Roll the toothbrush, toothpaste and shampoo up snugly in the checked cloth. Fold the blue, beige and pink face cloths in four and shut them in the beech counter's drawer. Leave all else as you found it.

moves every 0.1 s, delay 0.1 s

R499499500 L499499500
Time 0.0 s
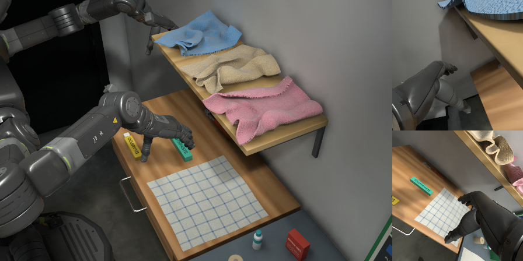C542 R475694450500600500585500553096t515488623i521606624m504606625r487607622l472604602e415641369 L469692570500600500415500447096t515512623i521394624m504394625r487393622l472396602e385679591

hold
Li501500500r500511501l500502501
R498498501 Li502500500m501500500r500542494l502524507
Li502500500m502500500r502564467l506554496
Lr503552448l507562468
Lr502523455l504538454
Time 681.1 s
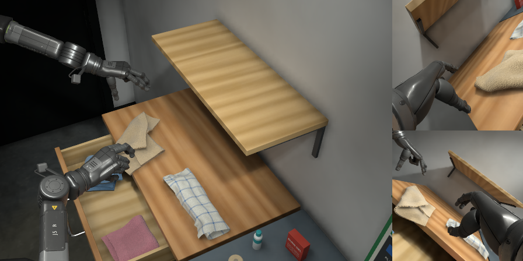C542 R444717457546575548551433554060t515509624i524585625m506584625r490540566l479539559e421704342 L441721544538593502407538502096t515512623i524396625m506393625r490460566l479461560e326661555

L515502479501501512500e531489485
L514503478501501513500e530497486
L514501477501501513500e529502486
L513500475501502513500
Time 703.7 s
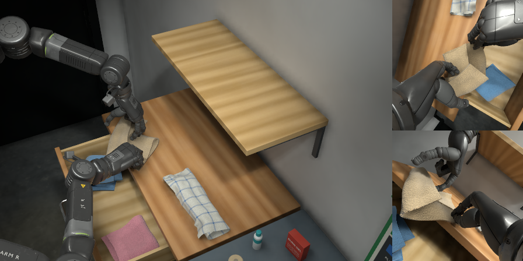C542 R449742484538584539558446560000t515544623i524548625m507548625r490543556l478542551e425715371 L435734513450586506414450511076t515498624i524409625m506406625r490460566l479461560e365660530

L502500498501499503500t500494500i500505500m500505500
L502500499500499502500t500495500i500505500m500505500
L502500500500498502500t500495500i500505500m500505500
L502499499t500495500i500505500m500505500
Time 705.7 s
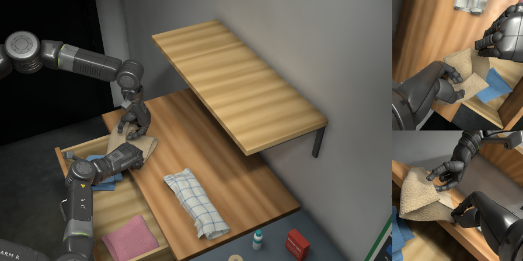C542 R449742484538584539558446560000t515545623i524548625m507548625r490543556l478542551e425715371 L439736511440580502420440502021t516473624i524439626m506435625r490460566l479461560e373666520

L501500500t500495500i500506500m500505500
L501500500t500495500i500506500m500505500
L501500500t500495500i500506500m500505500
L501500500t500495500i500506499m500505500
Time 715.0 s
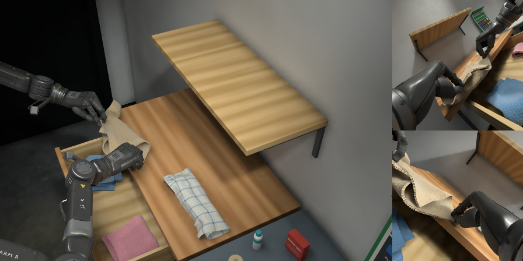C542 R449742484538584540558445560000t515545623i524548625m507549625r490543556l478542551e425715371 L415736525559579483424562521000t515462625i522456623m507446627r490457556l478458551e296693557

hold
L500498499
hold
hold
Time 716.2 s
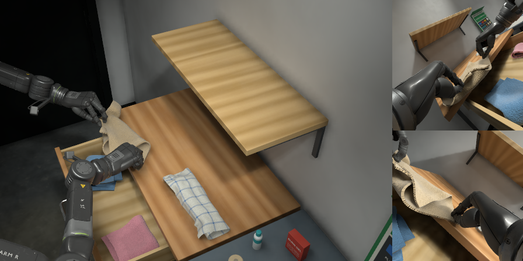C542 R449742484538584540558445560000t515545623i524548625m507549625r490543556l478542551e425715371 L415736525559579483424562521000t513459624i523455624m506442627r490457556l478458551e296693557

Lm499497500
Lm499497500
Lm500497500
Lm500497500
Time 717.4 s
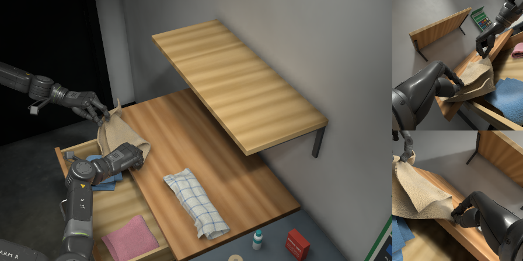C542 R449742484538584540558445560000t515545623i524548625m507549625r490543556l478542551e425715371 L415736525559579483424562521000t512454622i523455624m505430628r490457556l478458551e296693557

L499498499m500496500
L497498499m500496500
L495497500m500496500
L493496500500499500500m500495500
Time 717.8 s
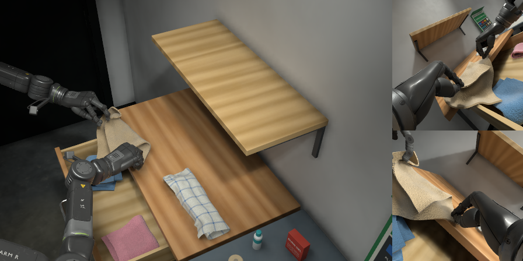C542 R449742484538584540558445560000t515545623i524548625m507549625r490543556l478542551e425715371 L414736525559579483424562521000t512454622i523455624m505424628r490457556l478458551e296693557

L491495500500498500500m500495500
L490494500501498500500m500495500
L489494501501498500500m500495500
L489494500500497499500m500495500
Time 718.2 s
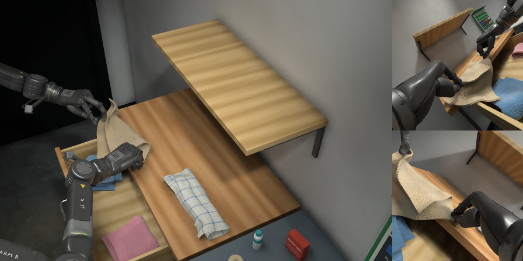C542 R449742484538584540558445560000t515545623i524548625m507549625r490543556l478542551e425715371 L411734526560579485424562520002t512454622i523455624m504418628r490457556l478458551e292692557

L489495500500497499500m500496500
L488495499500497498500m500496499
L489495499499496497500m500496499
L489496499499496497500m500496499
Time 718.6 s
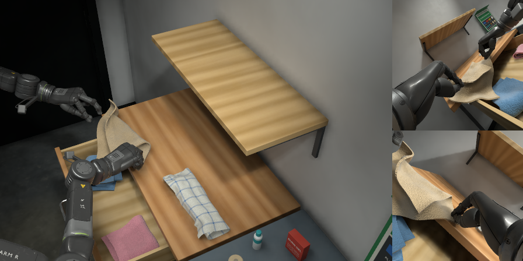C542 R449742484538584540558445560000t515545623i524548625m507549625r490543556l478542551e425715371 L406732526562577488424563516004t512453622i523455624m504413627r490457556l478458551e285693556

L491495498500496497500m500495500
L492496499500496498500m500495500
L494497499500497498500m500495499
Lm500496499
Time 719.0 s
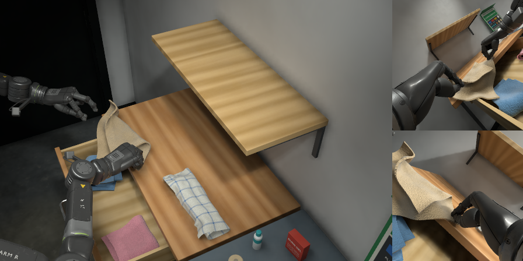C542 R449742484538584540558445560000t515545623i524548625m507549625r490543556l478542551e425715371 L402731526565575491426566511007t512453622i523455624m504407627r490457556l478458551e279697553

L499499499m500496499
R500503499 Lm500495499
hold
R500502499
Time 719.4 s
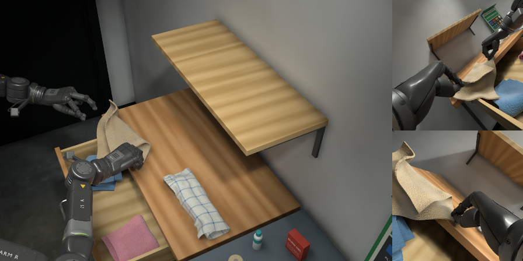C542 R449742484538584540558445560000t515545623i524548625m507549625r490543556l478542551e425715371 L402731526566574492426567510010t512453622i523455624m504402626r490457556l478458551e278698552

hold
hold
L502498499500499500500t503504503i501495502m502503500r500503510l501503509
L504496498m502505500
L507494496500498500500t503503502
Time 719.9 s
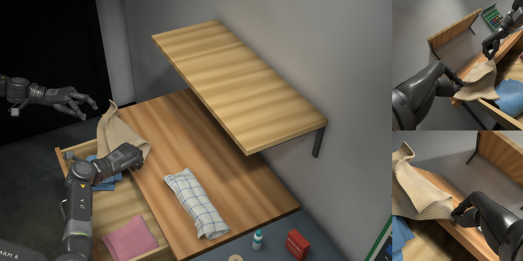C542 R449742484538584540558445560000t515545623i524548625m507549625r490543556l478542551e425715371 L402731526566575492426567510012t512455623i523453625m505402625r490459561l479460555e278698552

L510492494500497501500m501505500e512496505
L513491494500496502500m500505500
L515490494500495502500i500499500m500505500
L516492493500495502500m500505500
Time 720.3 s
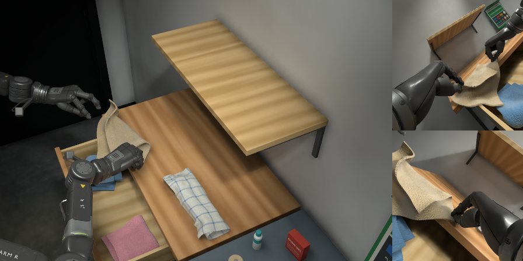C542 R449742484538584540558445560000t515545623i524548625m507549625r490543556l478542551e425715371 L407728525565576495425565506011t513456624i524451625m506408625r490460566l479461560e283697554

L516492493500495502500m500505500
L516493494500495502500m500505500
L515495495500495502500m500505500
L515496496500495502500m500505500
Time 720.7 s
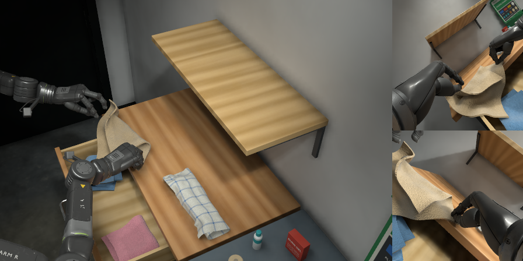C542 R449742484538584540558445560000t515545623i524548625m507549625r490543556l478542551e425715371 L414725522563578500422563500009t513456624i524450625m506414625r490460566l479461560e291701555

L514498497500495502500m500505500
L515499497500495502500m500505500
L516500497500495502500m500505500
L517502498500495503500m500505500
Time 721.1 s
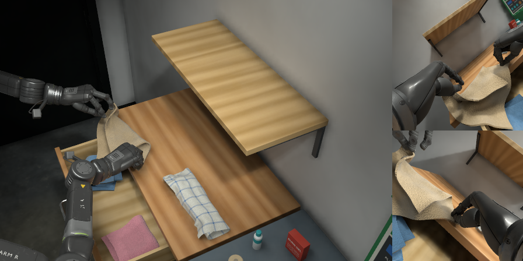C542 R449742484538584540558445560000t515545623i524548625m507549625r490543556l478542551e425715371 L420725522560580504421561494006t513456624i524450625m506420625r490460566l479461560e300705554

L517503499500495503500m500505500
L516504498500495503500m500505500
L514504499500496503500m500505500
L511505499500496503500m500505500
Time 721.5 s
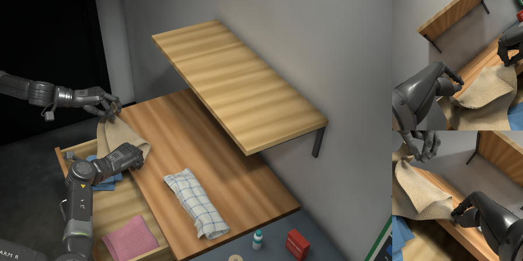C542 R449742484538584540558445560000t515545623i524548625m507549625r490543556l478542551e425715371 L427727521556582508418557488003t513456624i524450625m506427625r490460566l479461560e310709552

L509506499500497502500m500505500e513503497
L506507499500498501500m500505500
L503508500500498501500m500505500
L501510499m500505500
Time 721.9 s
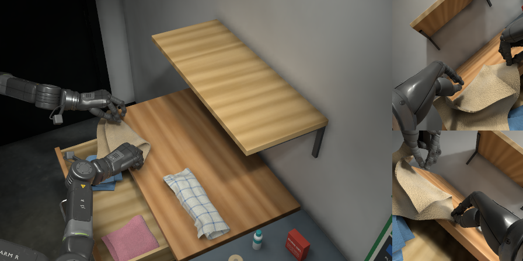C542 R449742484538584540558445560000t515545623i524548625m507549625r490543556l478542551e425715371 L431730521553584510417554485000t513456624i524450625m506433625r490460566l479461560e315711551

L501512499m500505500
L500513499m500505500
L500513499499499501500m500505500
L501512499m500505500
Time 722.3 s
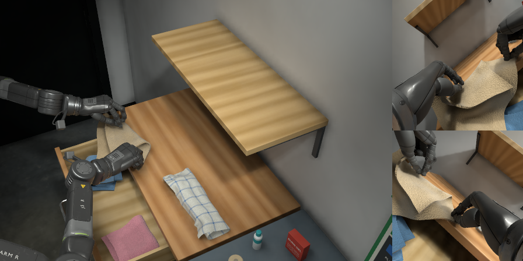C542 R449742484538584540558445560000t515545623i524548625m507549625r490543556l478542551e425715371 L431736521553584510417554484000t513456624i524450625m506439625r490460566l479461560e315714549

L501510499m500505500
L501507499t502497500i500504499m500505500
L502504500m500505500
L503502501500501500500m500506500
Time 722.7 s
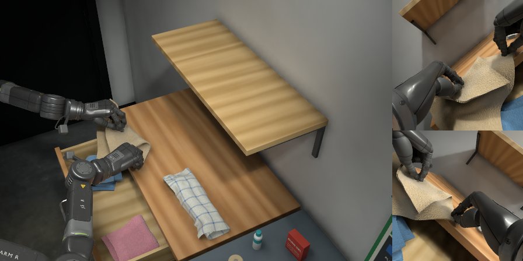C542 R449742484538584540558445560000t515545623i524548625m507549625r490543556l478542551e425715371 L432740521552585510417553483000t513456624i524451625m506444626r490460566l479461560e315716548

L504502502501502500500t502497500m500506499
L505501502501502500500m500507499
L506501502500502500500t502496499i499503499m500505498
L507501502500503500500t502491497i498505498m499507497r500500499l500500499
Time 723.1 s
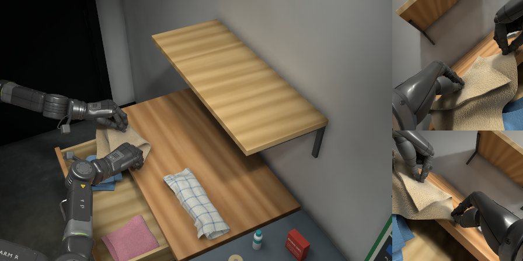C542 R449742484538584540558445560000t515545623i524548625m507549625r490543556l478542551e425715371 L434741522552585509417553485000t514456625i525452625m507447627r490460566l479461560e316716548

L507500502500503500500t502486495i497507497m499509495r500500497l500500497
L507500503500503500500t502486495l501500497
L507500502500503500500r500500497
L508500502500504500500r500500497l501499497
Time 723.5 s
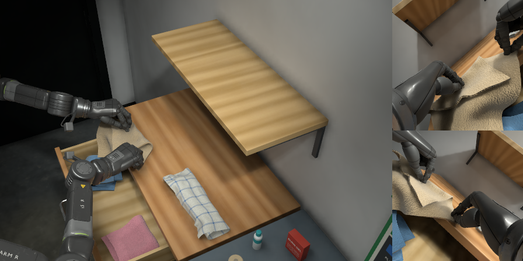C542 R449742484538584540558445560000t515545623i524548625m507549625r490543556l478542551e425715371 L437741523552585507416553489000t514455625i524453625m507447627r490460563l479461557e318715548

L508499502500504500500
L509500503500504500500r500500497
L509500502500505500500r500499497l500500498
L509500502500505500500l500500498
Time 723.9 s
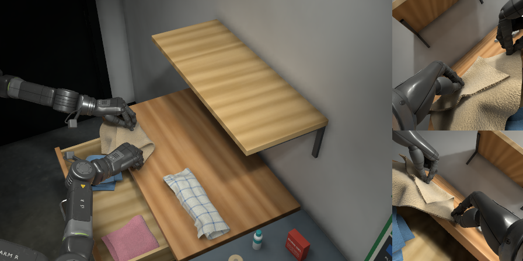C542 R449742484538584540558445560000t515545623i524548625m507549625r490543556l478542551e425715371 L440741525553585503415553494000t514455625i524453625m507447627r490460560l479460554e320713549

L509499502500505500500r500499497l500500498
L509500502500505500500l500499498
L508499502500504500500r500499498
L505499501500503499500
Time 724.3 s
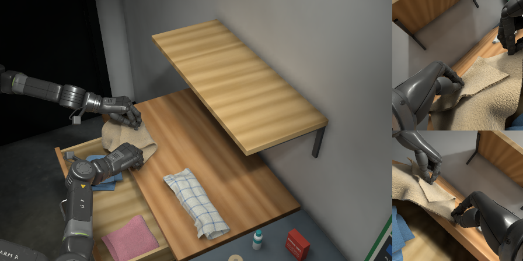C542 R449742484538584540558445560000t515545623i524548625m507549625r490543556l478542551e425715371 L444741525553585499415553500000t514455625i524453625m507447627r490459557l479460552e323709550

L503500501r499498499l500499499
hold
hold
hold
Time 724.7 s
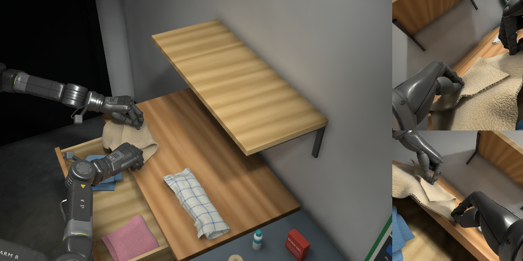C542 R449742484538584540558445560000t515545623i524548625m507549625r490543556l478542551e425715371 L446741526553585498415553502000t514455625i524453625m507447627r490457556l478458551e324708550

hold
hold
hold
hold
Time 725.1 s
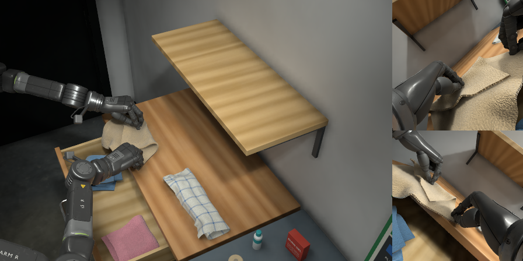C542 R449742484538584540558445560000t515545623i524548625m507549625r490543556l478542551e425715371 L445741526553585498415553502000t514455625i524453625m507447627r490457556l478458551e324708550

hold
L501499500500501500500
L502499500
L504499501500501500500
L506500500500502500500
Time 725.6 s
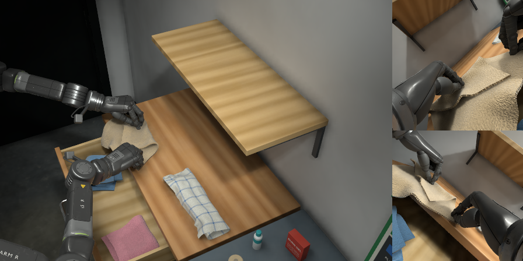C542 R449742484538584540558445560000t515545623i524548625m507549625r490543556l478542551e425715371 L446741526553585498415553502000t514455625i524453625m507447627r490457556l478458551e325707550

L507500501500503500500
L508500501500503500500
L509500501501503500500
L509500501501503500500
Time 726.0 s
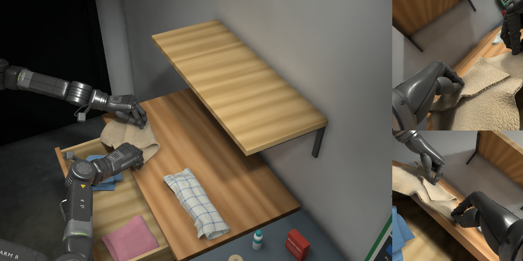C542 R449742484538584540558445560000t515545623i524548625m507549625r490543556l478542551e425715371 L449741527553585496415553505000t514455625i524453625m507447627r490457556l478458551e328704551

L509500502500504500500
L509500502500504500500
L509500502500503500500
L509500502500503501500
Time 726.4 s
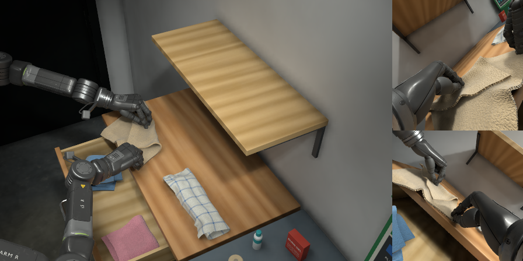C542 R449742484538584540558445560000t515546623i524548625m507549625r490543556l478542551e425715371 L453741527553585493416553510000t514455625i524453625m507447627r490457556l478458551e332699551

L508500502500503501500
L506500502500502500500
L504500501
L503499500
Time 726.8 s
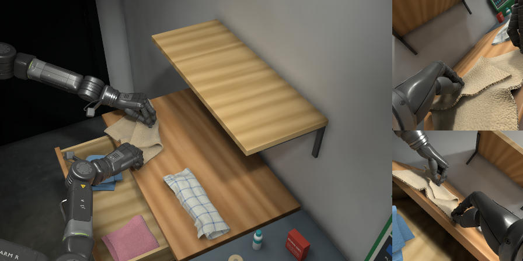C542 R449742484538584540558445560000t515546623i524548625m507549625r490543556l478542551e425715371 L456741528552585491416553513000t514454625i524453625m507447627r490457556l478458551e337692551

hold
hold
hold
R500501499 L500500499501501500500
R500499500
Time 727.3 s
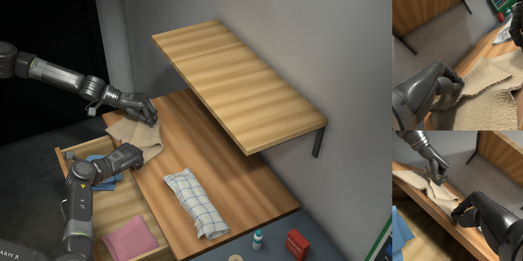C542 R449742484538584540558445560000t515546623i524548625m507549625r490543556l478542551e425715371 L457741529552585491416553513000t514454625i524453625m507447627r490457556l478458551e338691550

R500496500 L500500499500500500500
R501494501
R502492503
R503492505
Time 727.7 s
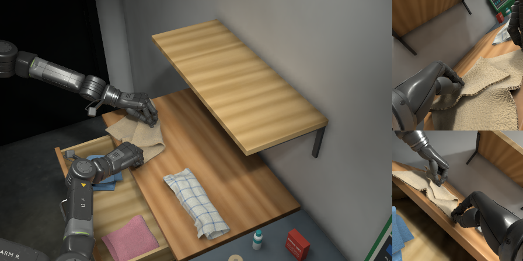C542 R449741484537584539558446560000t515545623i524547625m507548625r490543556l478542551e425715371 L457741529552585491416553514000t514454625i524453625m507447627r490457556l478458551e339690550

R504495506
R505498508499499500500
R506500509t501507497i498497498m499496497
R505500509m499496497r500500501l501499501
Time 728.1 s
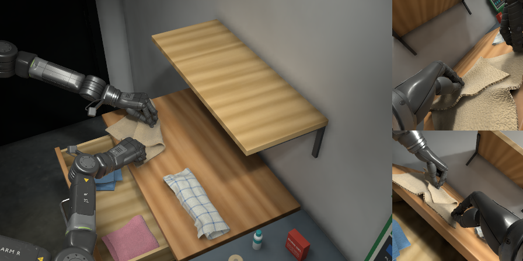C542 R451740487537584539558446561000t515545623i524547625m507548625r490543556l478542551e426714374 L457741529552585491416553514000t514454625i524453625m507447627r490457556l478458551e338691550

R504502506m499496498l501500500
R502503503t501505498i500499499m499498499r500501498l500501498
R501504502t501500499i501502500m500501500r500501499l500501499 L499500499
R500505501r500500501l500499501
